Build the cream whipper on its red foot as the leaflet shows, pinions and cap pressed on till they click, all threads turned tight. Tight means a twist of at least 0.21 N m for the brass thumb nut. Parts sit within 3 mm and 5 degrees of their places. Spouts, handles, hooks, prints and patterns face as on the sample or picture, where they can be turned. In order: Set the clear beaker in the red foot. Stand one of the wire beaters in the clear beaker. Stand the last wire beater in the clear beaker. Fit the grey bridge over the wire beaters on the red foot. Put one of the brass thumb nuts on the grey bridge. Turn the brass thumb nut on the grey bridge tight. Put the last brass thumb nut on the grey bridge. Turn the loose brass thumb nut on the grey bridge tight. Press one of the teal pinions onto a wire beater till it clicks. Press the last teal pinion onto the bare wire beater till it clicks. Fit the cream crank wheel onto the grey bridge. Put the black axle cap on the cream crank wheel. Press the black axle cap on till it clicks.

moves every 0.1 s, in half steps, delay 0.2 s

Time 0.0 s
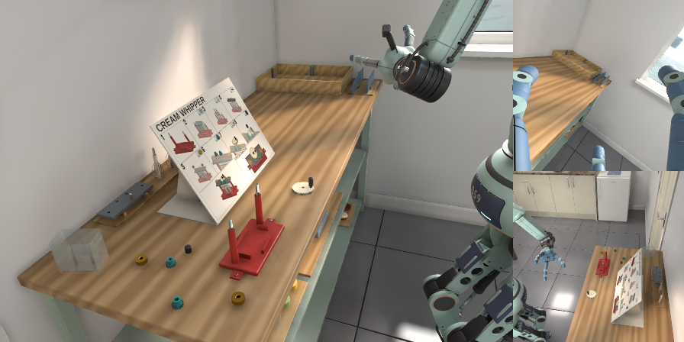C529 R580562498502506600600508498142t500418647i571541647m429541647e625487451

hold
R498492499
R497478501e498478499
R497468501499500502500e491462496
R496468500e487458494
R498488499501500498500e487476494
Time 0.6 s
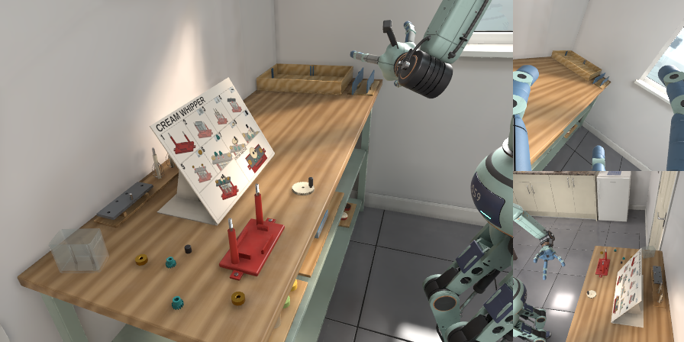C529 R581557498502507600600509498142t500418647i571541647m429541647e626482451

R507500499
hold
R504498500
hold
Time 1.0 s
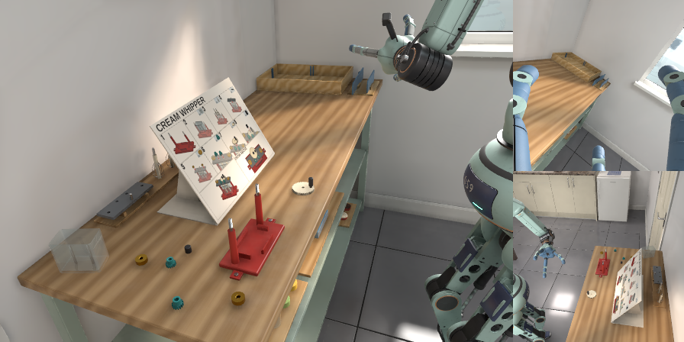C529 R580557498502506600600508498142t500418647i571541647m429541647e623479450

hold
hold
B502502499
B504506497
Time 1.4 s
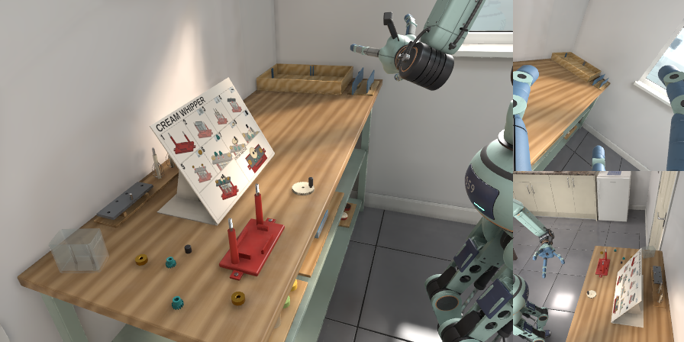C529 R580556498502506600600508498142t500418647i571541647m429541647e624479451

B506509496
B507511495
B509514494
B511516492
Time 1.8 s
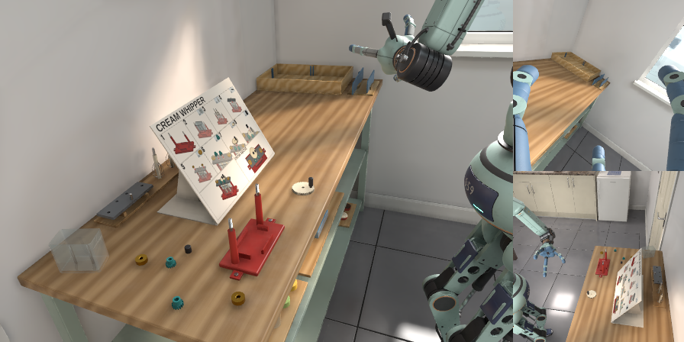C529 R578556495503506600600508497142t500418647i571541647m429541647e622479448

B513518491
B515521490
B516524489
B517526488
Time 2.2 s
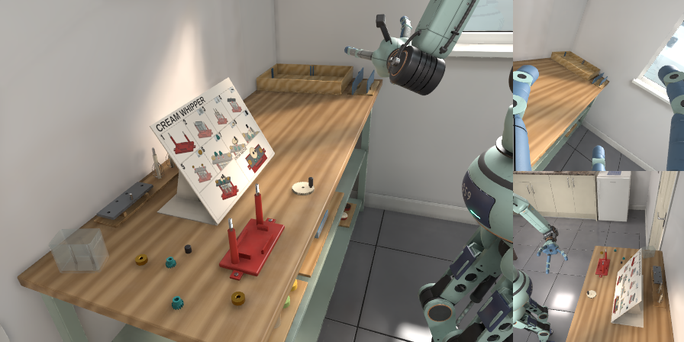C529 R574556490505506600599508494142t500418647i571541647m429541647e616479441

B519528487
B520529487
B522531486
B523533484
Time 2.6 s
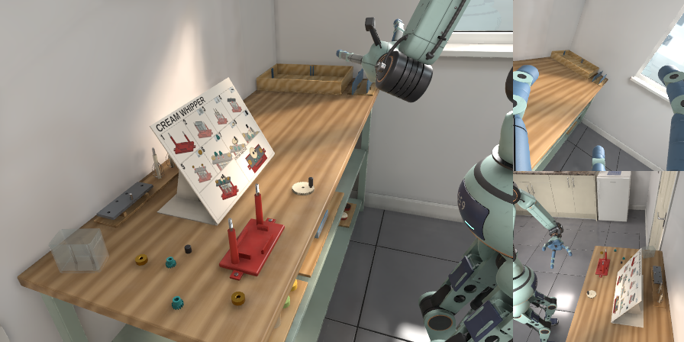C529 R567556481509506599599508490142t500418647i571541647m429541647e607479431

B524535483
B525536483
B526537483
B526538482
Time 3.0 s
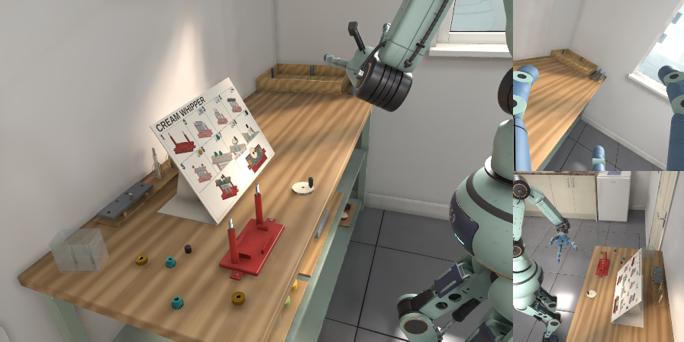C529 R557556471514506599599508485142t500418647i571541647m429541647e595479419

B526538482
B527539482
B527539482
B527539482
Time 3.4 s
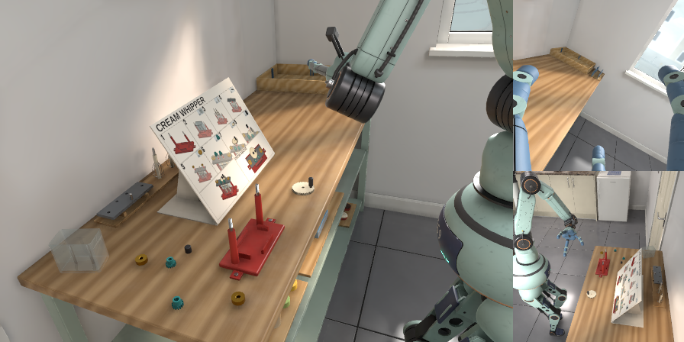C529 R546556460520506598598508480142t500418647i571541647m429541647e580479406

B528540481
B527538482
B527539482
B526538482
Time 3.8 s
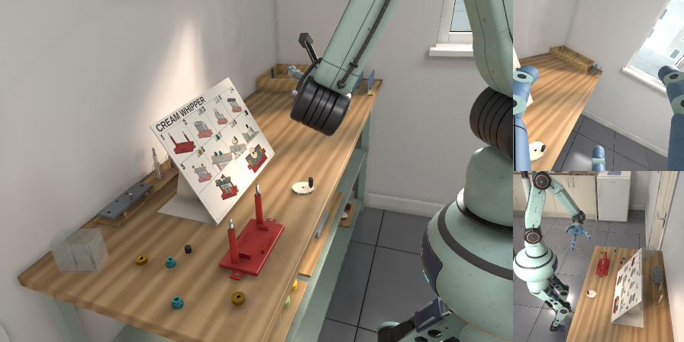C529 R534556449525506597596508475142t500418647i571541647m429541647e565479393

B526538482
B525536483
B524535484
B523533484
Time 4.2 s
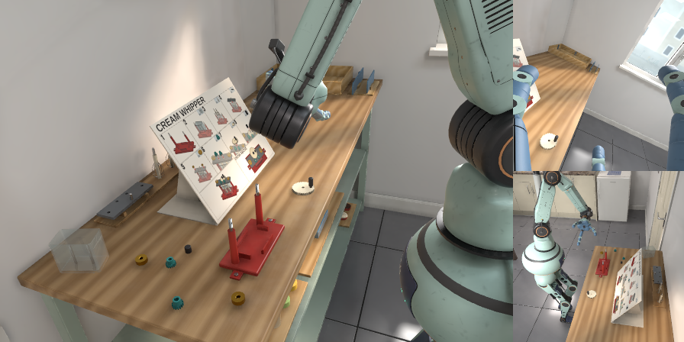C529 R521556440530506595595508469142t500418647i571541647m429541647e550479382

B522532485
B521530486
B519528487
B518527487
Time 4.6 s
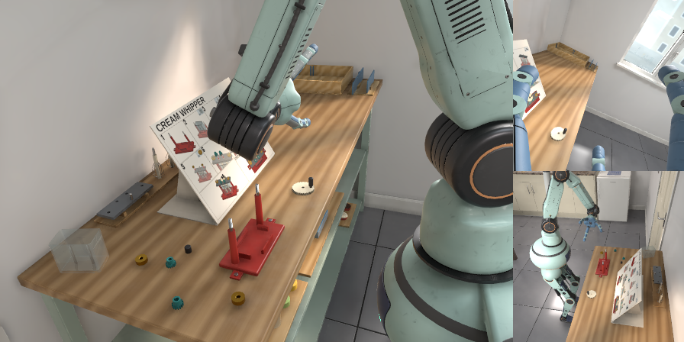C529 R511556432534506594593508465142t500418647i571541647m429541647e537479373

B517525488
B515522490
B513519491
B512517492
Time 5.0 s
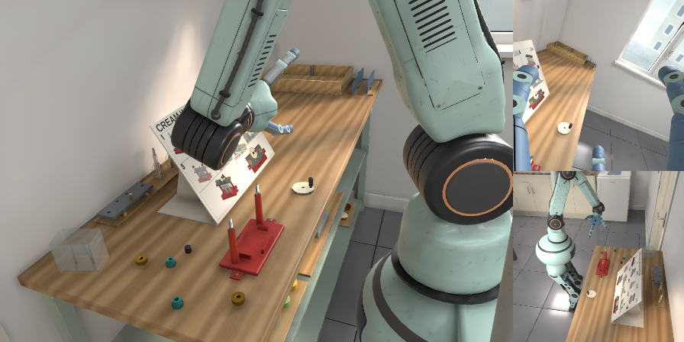C529 R502556426538506592592508462142t500418647i571541647m429541647e526479367

B510514493
B508512495
B506509496
B504507497
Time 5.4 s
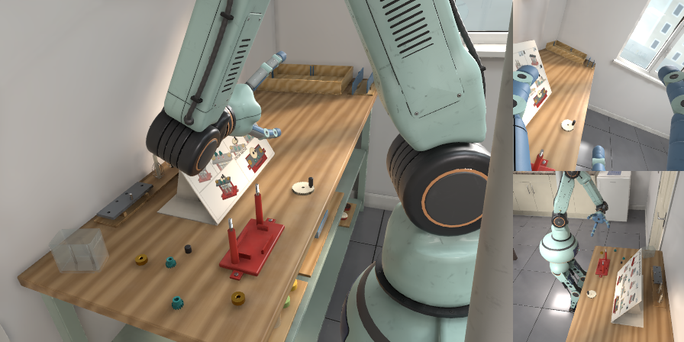C529 R497556424540506592591508460142t500418647i571541647m429541647e519479363

B502504498
hold
hold
hold
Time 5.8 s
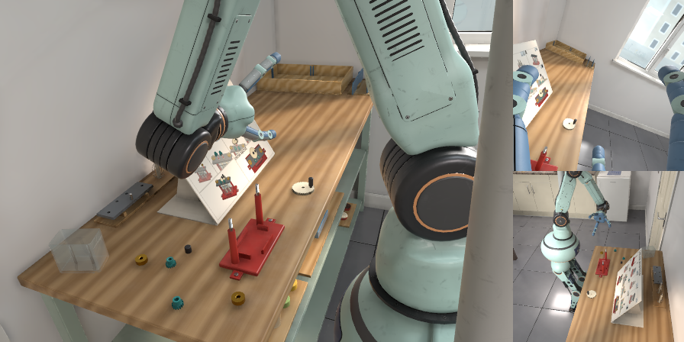C529 R496556423540506591591508459142t500418647i571541647m429541647e518479362

hold
hold
R485510499499500502500t500509500i492495500m508495500
R467522499499500506500t500512500i490494500m510494500
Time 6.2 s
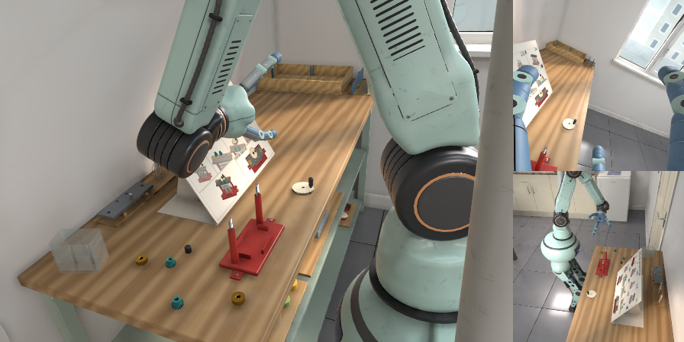C529 R496556423540506591591508459142t500418647i571541647m429541647e518479362

R451532500498502517500t500511500i491495500m509495500
R446534500498502526500t500508499i491495499m509495499
R451530500498504532500t500506500i491495500m509495500
R458526499496504536500t500505500i491495500m509495500
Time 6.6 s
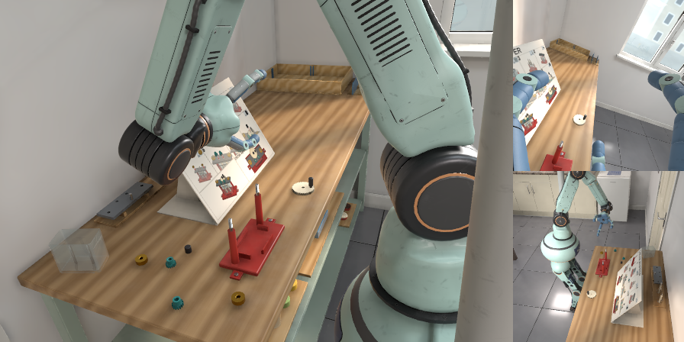C529 R486562423540512591589518458120t500432647i559534647m441534647e510483363

R462524501495504538500t500506500i496498500m504498500
R464522500495506538500t500507500i496498500m504498500
R464520500495508538500t500508500i496498500m504498500
R464518500496510536500t500503500i496498500m504498500
